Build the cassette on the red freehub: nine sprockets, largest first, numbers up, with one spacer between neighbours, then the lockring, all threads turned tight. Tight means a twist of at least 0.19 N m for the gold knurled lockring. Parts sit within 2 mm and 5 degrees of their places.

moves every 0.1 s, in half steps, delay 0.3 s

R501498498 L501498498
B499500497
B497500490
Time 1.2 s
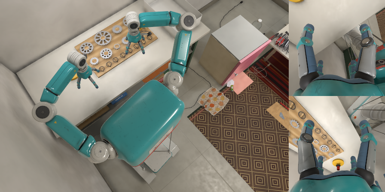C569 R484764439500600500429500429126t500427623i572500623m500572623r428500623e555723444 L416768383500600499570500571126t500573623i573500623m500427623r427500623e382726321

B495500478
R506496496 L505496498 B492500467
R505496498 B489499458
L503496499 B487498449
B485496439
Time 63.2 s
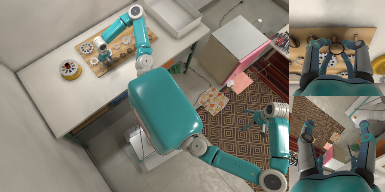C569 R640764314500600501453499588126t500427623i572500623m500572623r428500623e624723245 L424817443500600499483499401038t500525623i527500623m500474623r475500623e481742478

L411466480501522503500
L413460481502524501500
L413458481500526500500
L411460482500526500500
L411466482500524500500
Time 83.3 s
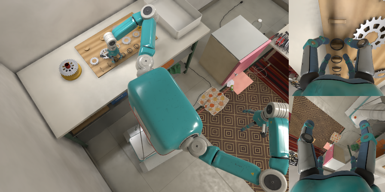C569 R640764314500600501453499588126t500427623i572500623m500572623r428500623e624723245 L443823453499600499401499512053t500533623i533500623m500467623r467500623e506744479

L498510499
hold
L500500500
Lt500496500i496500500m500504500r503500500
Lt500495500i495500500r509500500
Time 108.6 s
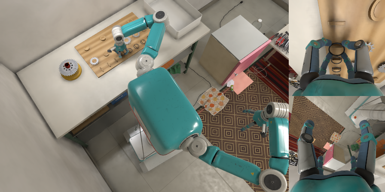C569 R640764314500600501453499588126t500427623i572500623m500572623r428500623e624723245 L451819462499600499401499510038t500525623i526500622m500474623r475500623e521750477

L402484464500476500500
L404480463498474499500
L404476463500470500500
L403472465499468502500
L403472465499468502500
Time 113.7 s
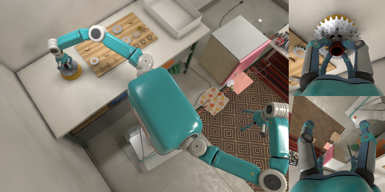C569 R640764314500600501453499588126t500427623i572500623m500572623r428500623e624723245 L362809432500600498432498427038t500525623i526500623m500474623r475500623e432740442

L500498500t500502499i502500499m500498499r498500500
Lt500504500i504500500m500497500r496500500
Lm500497500
Lt500503500i502500500r497500500
Lt500502500i501500500m500498500r498500500
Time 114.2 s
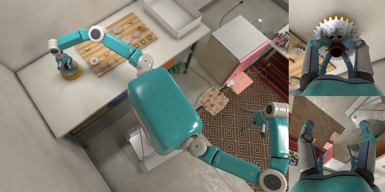C569 R640764314500600501453499588126t500427623i572500623m500572623r428500623e624723245 L362810432500600498432498427042t500528623i528500622m500472623r473500623e432741442

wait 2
L500482500t500505500i505500501m500495500r495500500
L502466501t500513500i514500501m500487500r487500500
L509458509t500520500i521500500m500479500r479500500
L520458523498502499500t500519500i520500500m500480500r480500500
L540470549498504499500t500512500r487500500
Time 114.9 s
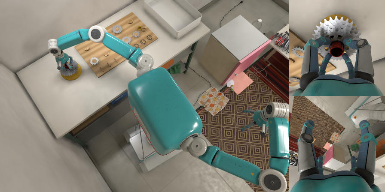C569 R640763314500600501453499588126t500427623i572500623m500572623r428500623e624723245 L362807432500600498432498427053t500533623i532500623m500468623r467500623e433739442

L559484570500506500500
L568492579500506500500
L567498576500506500500
L565504575501506498500
L567508576501508498500
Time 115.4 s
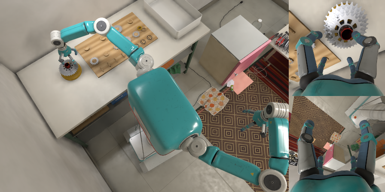C569 R640764314500600501453499588126t500427623i572500623m500572623r428500623e624723245 L373800444500600497429498429095t500554623i554500623m500446623r447500623e446736457

L566512578500508500500
L566514578500508500500
L567516576501510498500
L564518574503510499500
L564520574502508501500
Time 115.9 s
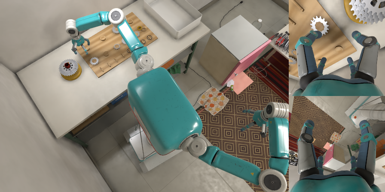C569 R640764314500600501453499588126t500427623i572500623m500572623r428500623e624723245 L391803465499600497425498434095t500554623i554500623m500446623r446500623e465739471

L565520575500508500500e563514522
L567520576501510498500
L564518577501510498500
L564516577500508500500
L565516575500508500500
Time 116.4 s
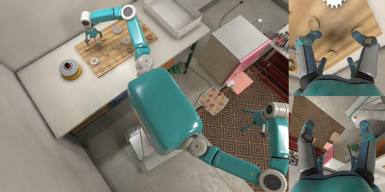C569 R640764314500600501453499588126t500427623i572500623m500572623r428500623e624723245 L410808486499600498419498441095t500554623i554500623m500446623r446500623e482741478

L565514575502508501500
L566510578503508499500
L566508578501508498500
L564508574500506500500
L551512559500504500500
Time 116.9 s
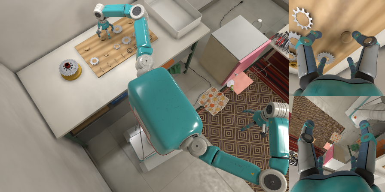C569 R640764314500600501453499588126t500427623i572500623m500572623r428500623e624723245 L430814510499600499414499448095t500554623i554500623m500446623r446500623e494744480

L535518542500504500500
L518520522503504499500
L505518507
L502510501
L500504500500500500500
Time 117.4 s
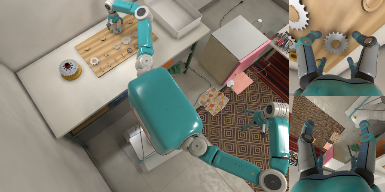C569 R640764314500600501453499588126t500427623i572500623m500572623r428500623e624723245 L442818524499600499412499452095t500554623i554500623m500446623r446500623e498748480

hold
hold
hold
hold
L498508499500502500500
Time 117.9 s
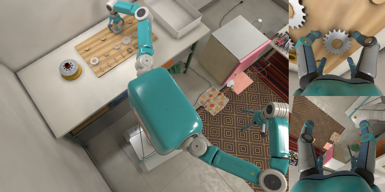C569 R640764314500600501453499588126t500427623i572500623m500572623r428500623e624723245 L442820524499600500412499453095t500554623i554500623m500446623r446500623e498749480

L498518499500506500500
L498522499500508500500
L498522499500508500500
L499516497500508500500
L498510499500508500500
L500504500
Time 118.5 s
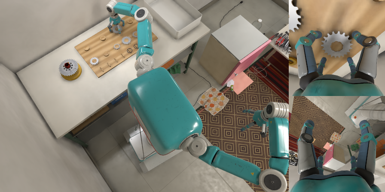C569 R640764314500600501453499588126t500427623i572500623m500572623r428500623e624723245 L442825524499600499410499457095t500554623i554500623m500446623r446500623e497751481

hold
Lt500494500i496500500m500505500r504500500
Lt500493500i495500500r505500500
Lt500495500i495500500m500506500
Li495500500m500505500r505500500
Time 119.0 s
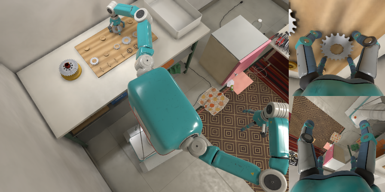C569 R640764314500600501453499588126t500427623i572500623m500572623r428500623e624723245 L442827524499600499408499461093t500553623i554500623m500446623r447500623e497752481

Li495500500m500505500r505500500
Lt500499500
Lt500498500i497500500
Lt500497500i499500500m500501500r500500499
Lt500499500i495500500m500505500r505500500
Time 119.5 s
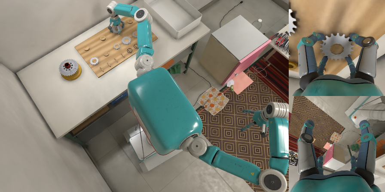C569 R640764314500600501453499588126t500427623i572500623m500572623r428500623e624723245 L442827524499600499408499461081t500548623i547500623m500454623r453500623e497752481

hold
hold
Li496500500r504500500
Lt500499500m500503500
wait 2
L498490499
L499480497
L496468494
L488458487
L467456463500498500500
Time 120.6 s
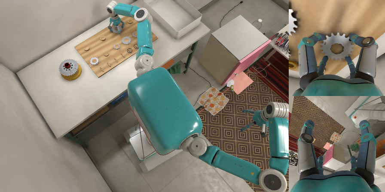C569 R640764314500600501453499588126t500427623i572500623m500572623r428500623e624723245 L442825524499600499408499460079t500547623i546500623m500455623r454500623e497751481

L446462437501494498500
L436474423501492498500i496501500r504501500
L433484420500490500500i496501500r504501500
L430488420499486502500i496501500r504501500
L432486421499484502500i496501500r504501500
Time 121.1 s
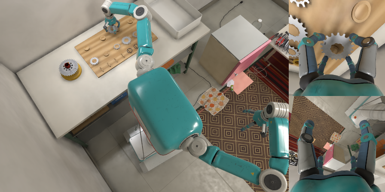C569 R640764314500600501453499588126t500427623i572500623m500572623r428500623e624723245 L430815509500600500410500456079t500547623i546500623m500455623r454500623e495744480

L433482420498482499500i496501500r504501500
L433480420498482499500i496501500r504501500
L432480421500482500500i496501500r504501500
L434478422500480500500i496501500r504501500
L436478423500480500500i496501500r504501500
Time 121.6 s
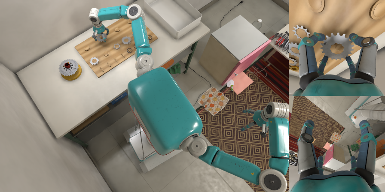C569 R640764314500600501453499588126t500427623i572500623m500572623r428500623e624723245 L413811490500600499417499444079t500547623i546500623m500455623r454500623e483741478

L434478422499480502500i496501500r504501500
L432480421499480502500i496501500r504501500
L432480421500480500500i496501500r504501500
L434480422500480500500i496501500r504501500
L434482422500480500500i496501500r504501500
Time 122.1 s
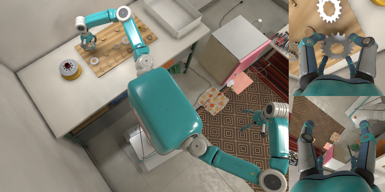C569 R640764314500600501453499588126t500427623i572500623m500572623r428500623e624723245 L395806468499600499429499429079t500547623i546500623m500455623r454500623e467739472

L434484422500482500500i496501500r504501500
L433488420499482502500i496501500r504501500
L433494420499484502500t500498500i496501500r504501500
L435498425500486500500i496501500r504501500
L445502435500486500500i496501500r504501500
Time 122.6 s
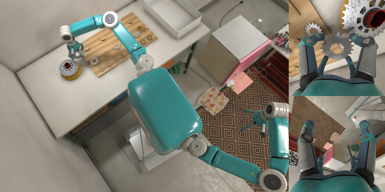C569 R640764314500600501453499588126t500427623i572500623m500572623r428500623e624723245 L377802446499600499444499417079t500547623i546500623m500455623r454500623e447737459

L458504450500488500500i496501500r504501500
L473504469i496501500r504501500
L486506484499498502500i496501500r504501500
L494504495i496501500r504501500
L498502499i496501500r504501500
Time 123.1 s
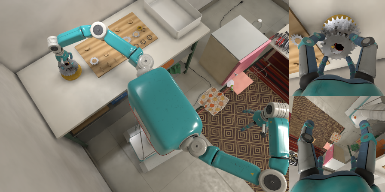C569 R640764314500600501453499588126t500427623i572500623m500572623r428500623e624723245 L363803431500600499453499412079t500547623i546500623m500455623r454500624e434738444

Li496501500r504501500
Li496501500r504501500
Li496502500r504502500
Li496502500m500502500r504502500
Li496501500r504502500
Li496501500r504502500
L500498500503500499500i496501500m500503500r504502500
L500498500512500504500i496501500r504502500
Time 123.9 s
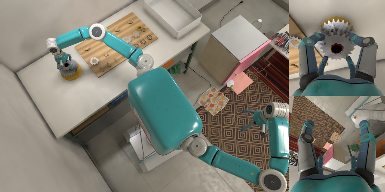C569 R640764314500600501453499588126t500427623i572500623m500572623r428500623e624723245 L363804430499600499453498412079t500547623i546500624m500454623r454500624e433739443

L500500500522500509500i496501500r504502500
L500502500527500509500i496501500r504502500
L500504500525500508500i496501499r504502499e498486490
L500506500515500505500i496501499r504502499
L499504502i496501500r504502500
L499502506i496501500r504502500
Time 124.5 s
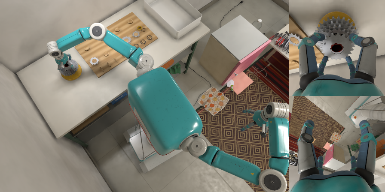C569 R640764314500600501453499588126t500427623i572500623m500572623r428500623e624723245 L363805431494599515453511413079t500547623i546500624m500454623r454500624e434736442

L498500508i496501500r504502500
L497498505i496501500r504502500
L498498504498500499500i496501500r504502500
L497498505488500496500i496502500r503502500
L499500506479500494500i496502500r503502500
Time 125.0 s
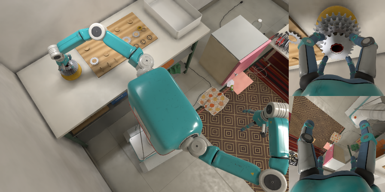C569 R640764314500600501453499588126t500427623i572500623m500572623r428500623e624723245 L362806432492598519453513413079t500547623i546500623m500455623r454500623e434736442

L499500506475500492500i495502500r503502500
L498500504477500493500i495502500r502502500
L499500502485500495500i495502500m500502500r502502500
L501500498i495502500r502502500
Li495502500r503502500
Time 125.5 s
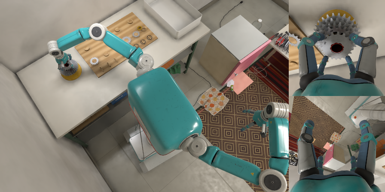C569 R640764314500600501453499588126t500427623i572500623m500572623r428500623e624723245 L362806432497600504453502412079t500548623i547500623m500455623r455500623e433738443

Li496502500r503502500
Li496502500r503502500
Li496502500r503502500
Li496502500r503502500
L500500500i496502500r504502500
L500502500i496502500r504502500
L501504498i496502500r504502500
L499506497i496502500r503502500
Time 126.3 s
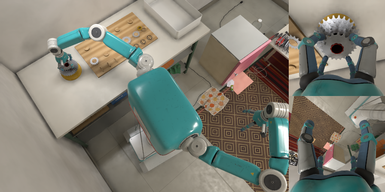C569 R640764314500600501453499588126t500427623i572500623m500572623r428500623e624723245 L362807432499600500453499412079t500547623i546500624m500455623r454500624e433739443

L498506499i496502499r503502499
L500506500i496502499r503502499
L500506500i496502500r503502500
L500504500t500499500i497501500m500502500r503501500
L500502500i499500500m500501500r501500500
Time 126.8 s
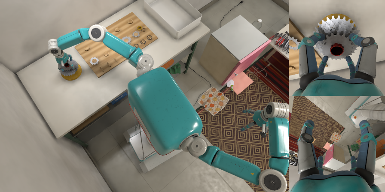C569 R640764314500600501453499588126t500427623i572500623m500572623r428500623e624723245 L362809432499600500453499412079t500547623i546500623m500455623r454500623e433740442

Lt500501500i501500500m500499500r499500500
Lt500502500i502500500m500498500r498500500
Lt500504500i503500500m500496500r496500500
Lt500504500i505500500m500494500r495500500
hold
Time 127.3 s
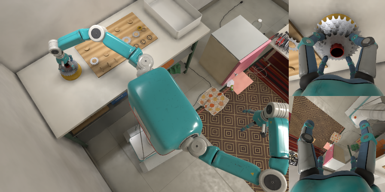C569 R640764314500600501453499588126t500427623i572500623m500572623r428500623e624723245 L362810432499600500453499412081t500548623i547500623m500454623r453500623e433740442

Lr497500500
hold
hold
L500482500t500495500i496500500m500503500r504500500
L502466501t500487500i488500500m500511500r511500500
L512458504500504500500m500511500r511500500
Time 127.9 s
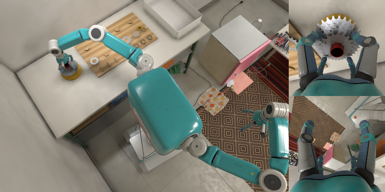C569 R640764314500600501453499588126t500427623i572500623m500572623r428500623e624723245 L362810432499600500453499412091t500552623i552500623m500448623r448500623e433740442

L529456510500508500500i488500500m500511500r511500500
L560468523500514500500i493500500m500508500r508500500
L586484534500520500500t500493498i489500498m500511498r511500498
L598494540498524499500t500497500i497500500m500503500r503500500
L599498538498526499500t500495500i497500500m500503500r503500500
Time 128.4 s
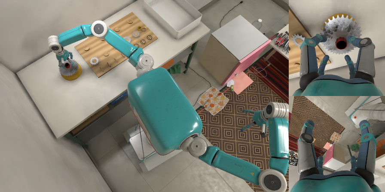C569 R640763314500600501453499588126t500427623i572500623m500572623r428500623e624723245 L369801435499600500448499415065t500539623i538500623m500461624r461500623e440736451

L598504536499528497500t500492499i487500497m500513497r513500497
L598510537501532498500t500498500i499500500m500502500r502500500
L598516537500534500500e589530551
L598520537499534497500
L596522537499534497500r497500501
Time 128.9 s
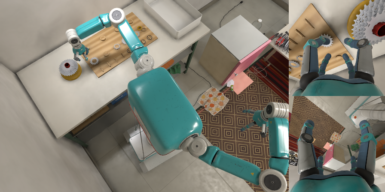C569 R640764314500600501453499588126t500427623i572500623m500572623r428500623e624723245 L396801445498600500427499431045t500531622i527500622m500472622r472500622e465739471

L593522537501536498500
L596522537500536500500m500499500
L596524537500536500500
L595522538498534499500
L595520538499534497500
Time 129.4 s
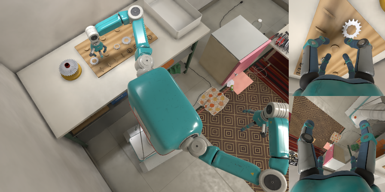C569 R640764314500600501453499588126t500427623i572500623m500572623r428500623e624723245 L423808456499600500409499459052t500533623i533500623m500467623r467500623e492745480

L596518537501532498500e604510485
L598514537500532500500e606510475
L597510539500530500500e604508467
L593508537501526498500e593500461
L573514528499522497500
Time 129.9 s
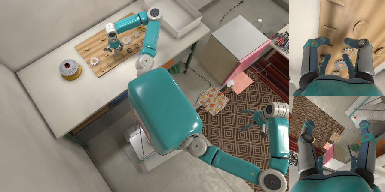C569 R640764314500600501453499588126t500427623i572500623m500572623r428500623e624723245 L450814466499600499400499490053t500533623i533500623m500467623r467500623e522748476

L553518520498520499500
L528520512500514500500
L509518504501508498500
L500510500
L498504499
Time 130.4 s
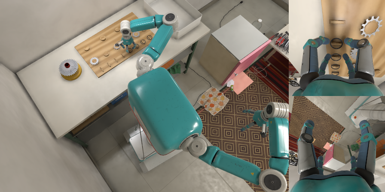C569 R640764314500600501453499588126t500427623i572500623m500572623r428500623e624723245 L468819473499600499401499511053t500533623i533500623m500467623r467500623e539749468

L498500499
hold
hold
hold
L498508499
L498518499
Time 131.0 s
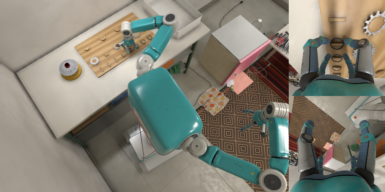C569 R640764314500600501453499588126t500427623i572500623m500572623r428500623e624723245 L468821473500600499401500512053t500533623i533500623m500467623r467500623e539750469

L500522500
L500520500
L500514500
L498508499
L498504499
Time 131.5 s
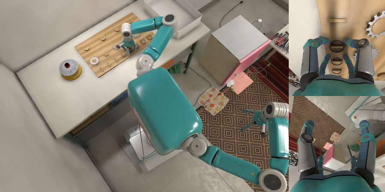C569 R640764314500600501453499588126t500427623i572500623m500572623r428500623e624723245 L468825474500600499401500512053t500533623i533500623m500467623r467500623e538752469

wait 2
Lt500496500i496500500m500504500r505500500
Lm500505500
Lt500496500i496500500r506500500
Lt500496500i496500500m500505500r506500500
Lt500496500i496500500m500505500
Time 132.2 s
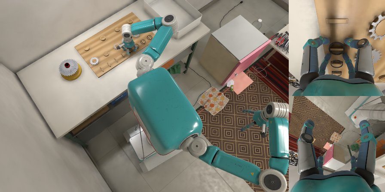C569 R640764314500600501453499588126t500427623i572500623m500572623r428500623e624723245 L468827474500600499401500512049t500531623i531500623m500468623r469500623e538753469

Lt500496500i496500500
Lt500498499i496500499m500503499r505500498
Li497500499
Lm500503499
Lt500499500r503500499
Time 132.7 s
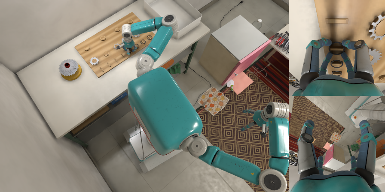C569 R640764314500600501453499588126t500427623i572500623m500572623r428500623e624723245 L468827474500600499401500512039t500526623i527500623m500474623r475500623e538753469

hold
Lm500502499
hold
L498496499
L498490499
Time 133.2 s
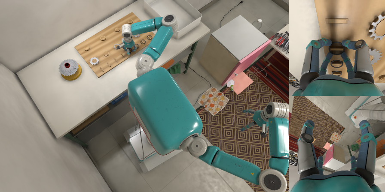C569 R640764314500600501453499588126t500427623i572500623m500572623r428500623e624723245 L468827474500600499401500512039t500526623i527500623m500474623r476500623e538753469

L498482499
L495468497
L484458492
L452456480500496500500
L420462467500490500500
